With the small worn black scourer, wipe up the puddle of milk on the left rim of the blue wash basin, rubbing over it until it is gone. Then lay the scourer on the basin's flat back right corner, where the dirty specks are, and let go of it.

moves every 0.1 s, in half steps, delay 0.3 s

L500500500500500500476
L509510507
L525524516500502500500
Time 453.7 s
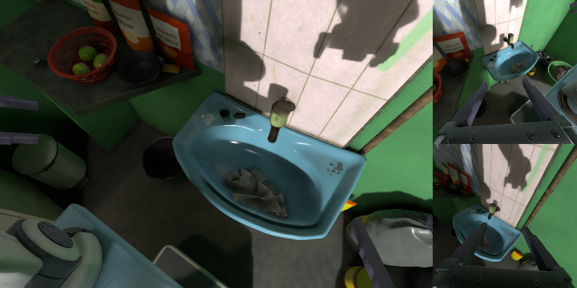C565 R551590263504551586600490502080e488518196 L406601312574563522540485409080e407519262

L548544531501506502500
L570560542503508501500
L583570549503508501500
L592574550503508501500
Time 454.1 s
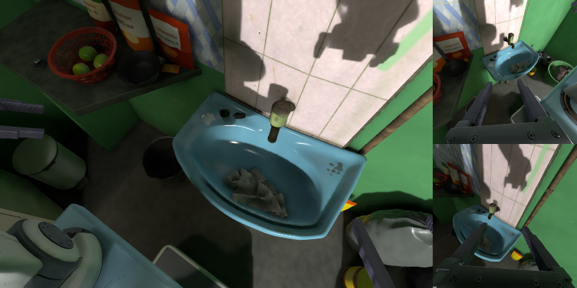C565 R551590263504551586600490502080e488518196 L409603314574563521539485409056e407520262

L595574551501508502500
L597574550501510502500
L596574553501510502500
L595574551501508502500
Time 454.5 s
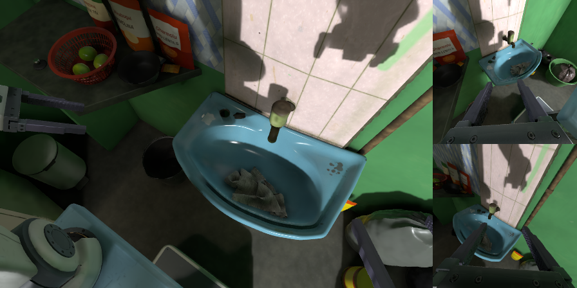C565 R551590263504551586600490502080e488518196 L423615322575564518534486407056e406521269

L596574553501508502500
L596574553501506502500
L594574556503506503500
L594576554503506503500
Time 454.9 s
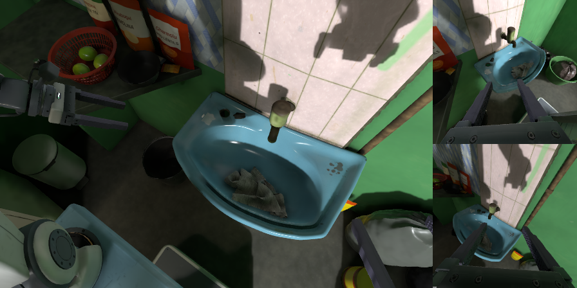C565 R551590263504551586600490502080e488518196 L439628331575564514529486405056e407525282

L594576554503506503500
L594576556503506503500
L593576556504504505500
L592578555506504504500
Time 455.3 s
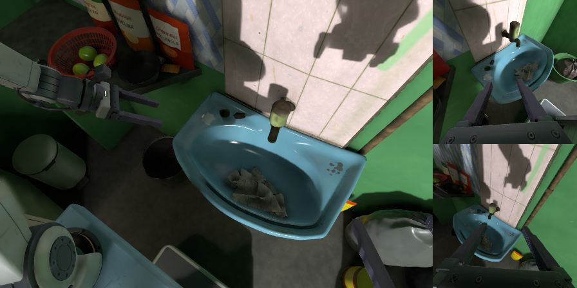C565 R551590263504551586600490502080e488518196 L455640340575565511525487404056e413533297

L594578554506504504500
L594578554505504502500
L596578553507504502500
L595578551507502502500
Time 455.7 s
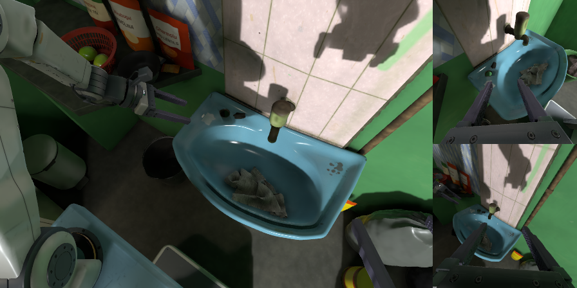C565 R551590263504551586600490502080e488518196 L471654349573567509522490403056e422543310

L594578549508502503500
L596576549510500503500
L589572547509500501500
L581562542509500501500
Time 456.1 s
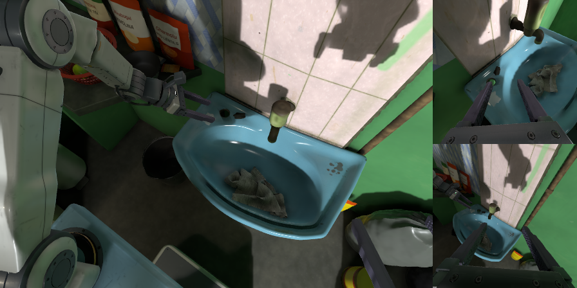C565 R551590263504551586600490502080e488518196 L487667357573568510520493402056e434556319

L562548534
L546534525506500500500
L530524516
L517514511
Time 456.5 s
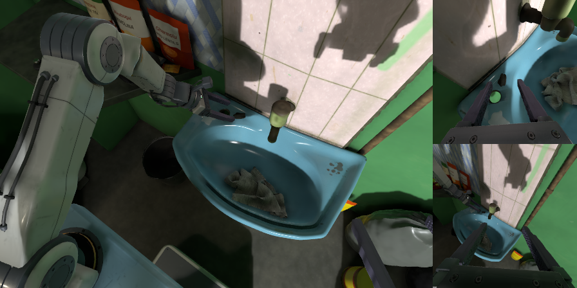C565 R551590263504551586600490502080e488518196 L501679365572568512519497402056e444569324

L508506505
hold
L501500502
hold
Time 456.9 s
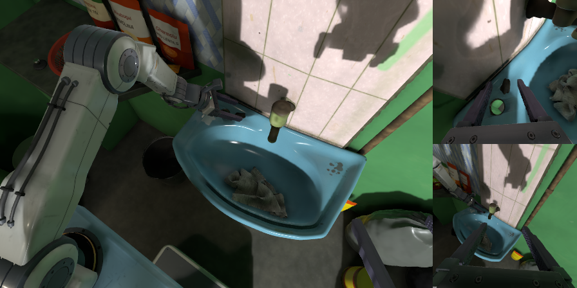C565 R551590263504551586600490502080e488518196 L507683367572568514519499402056e449576324

hold
L502502499501500502484
L510510494
L517520489
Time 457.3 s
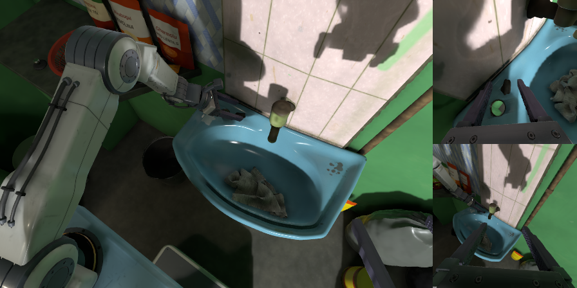C565 R551590263504551586600490502080e488518196 L507683368572568514519500402056e449576325

L516530487
L509532490
L505524490
L502520489
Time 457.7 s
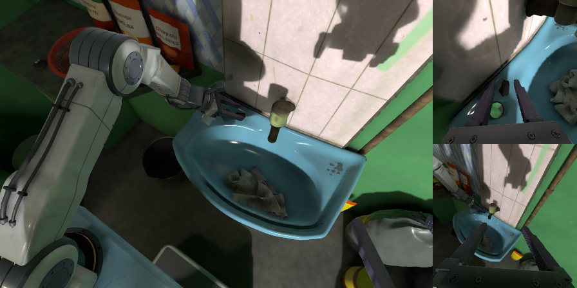C565 R551590263504551586600490502080e488518196 L509685367572569514519500402040e450577324

L501520480
L498520473
L497518465496502501500
L499510468
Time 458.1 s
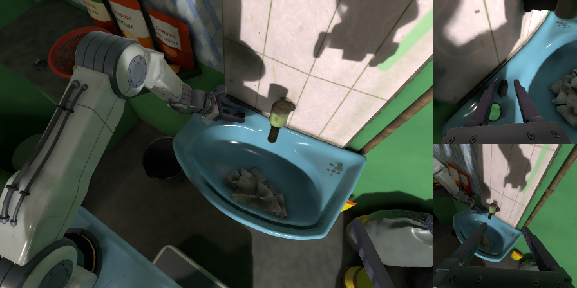C565 R550590263504551586600490502080e488518196 L509687366572568516520502402040e451579325

L495500476
L497496486
L497490499
L497482510
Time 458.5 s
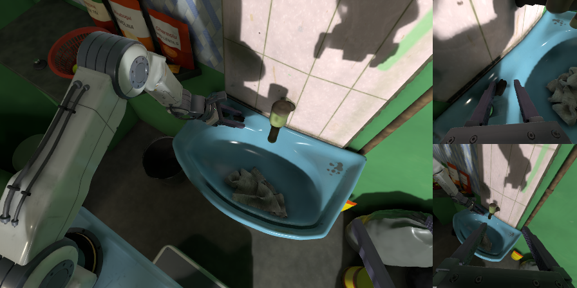C565 R551590263504551586600490502080e488518196 L509689361572568515519502402040e452579324

L496484519
L496488519
L497496514
L499498509
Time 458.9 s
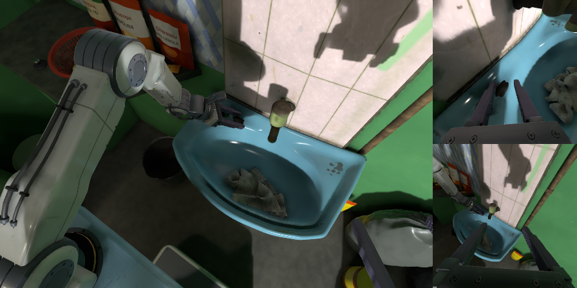C565 R551590263504551586600490502080e488518196 L508687361572568514519501402040e452577324

L500500504
hold
hold
hold
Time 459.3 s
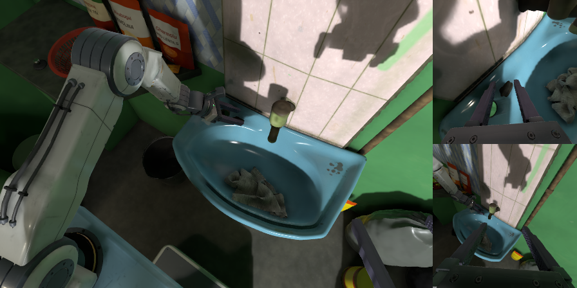C565 R551590263504551586600490502080e488518196 L508686363572568514519501402040e451577324

L500500500500506500492
L499500498500518500500
L499502498500530500500
L499502496500536500500
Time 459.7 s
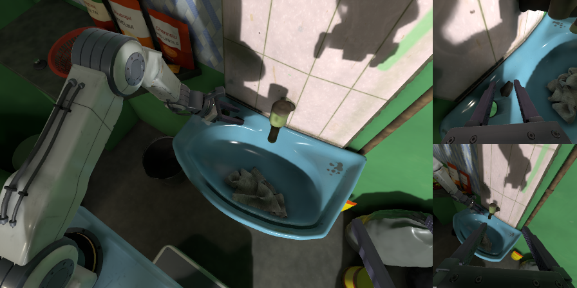C565 R551590263504551586600490502080e488518196 L508687364572568514519501402040e451577324

L499502496500538500500
L497504497500538500500
L497502497500540500500
L497504497498538501500
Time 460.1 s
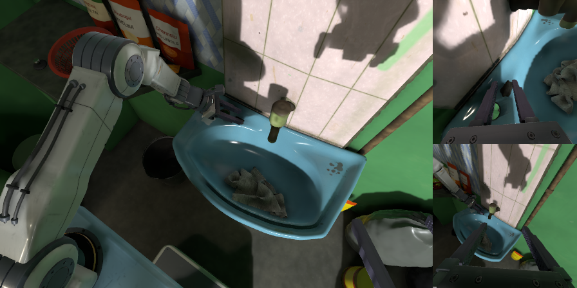C565 R551590263504551586600490502080e488518196 L508687363573568502503501400032e449580325

L497504497498532501500
L497508499
L499510498
L500512500
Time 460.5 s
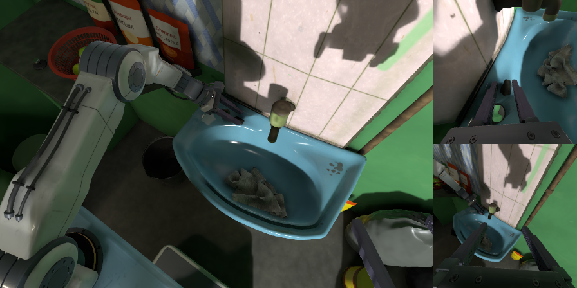C565 R551590263504551586600490502080e488518196 L508687363572568485480500402032e448586327

L502512499
L500512500
L500510500
L500500500
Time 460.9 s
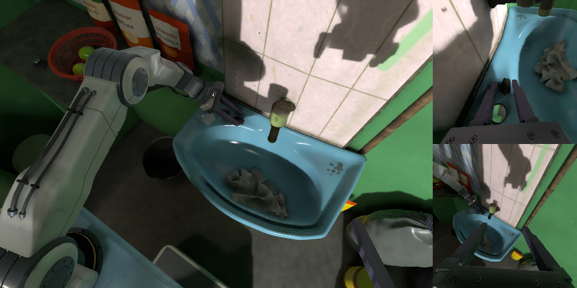C565 R551590263504551586600490502080e488518196 L507689362570568481474500403032e448590328

hold
hold
hold
hold
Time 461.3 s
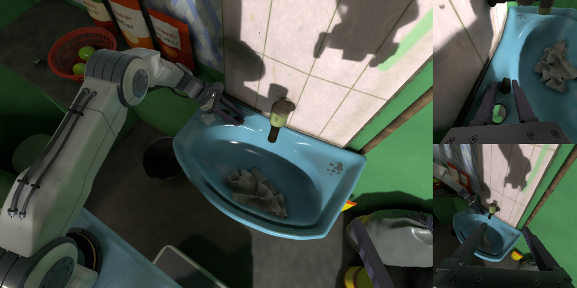C565 R551590263504551586600490502080e488518196 L507689363571568481474500403032e448591328

hold
L500498500
hold
hold
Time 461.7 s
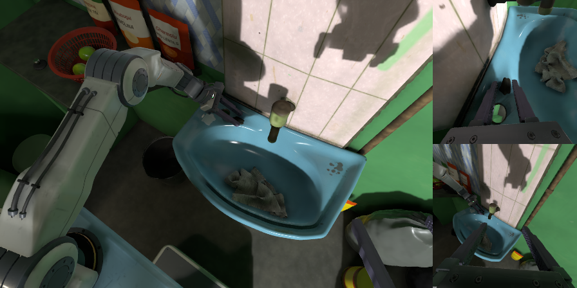C565 R551590263504551586600490502080e488518196 L507689363571568481474500403032e448591328

L500498500
hold
hold
L500498500500500500478
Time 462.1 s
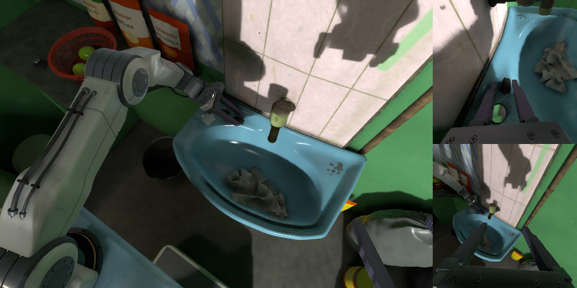C565 R551590263504551586600490502080e488518196 L507689363571568481474500403032e448591328

hold
hold
L500500500500500500497
hold
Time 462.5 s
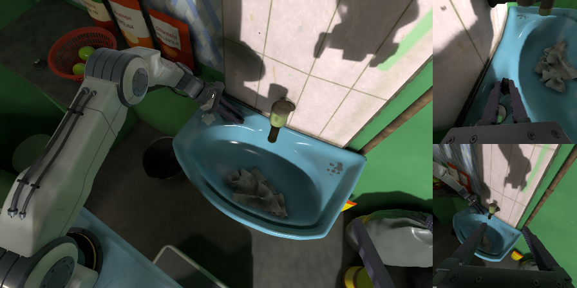C565 R551590263504551586600490502080e488518196 L507689363571568481474500403010e448590328

L500500500500500500504
hold
L499498498500498500500
L500496496501494497500
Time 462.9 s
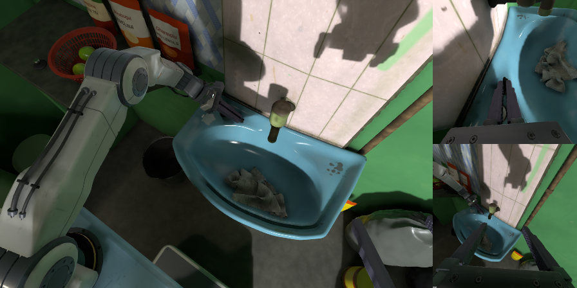C565 R551590263504551586600490502080e488518196 L507689363571568481474500403005e448590328

L499492492501490497500
L494488490500482496500
L483486489500474496500
L473488491502466495500
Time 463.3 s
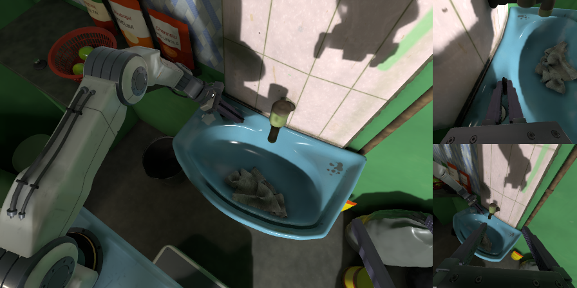C565 R551590263504551586600490502080e488518196 L507689362571568483476500403009e448590328

L464494495502462495500
L461500498502460495500
L458502501502460495500
L458502501502462495500
